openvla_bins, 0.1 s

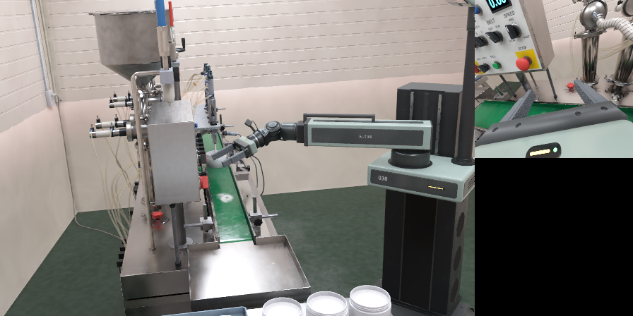R -68 7 1957, -85 46 -27, -41 -25 88, 96. Camera 824, -5 -95 -30

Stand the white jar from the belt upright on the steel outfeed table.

131 124 147 129 132 128 255
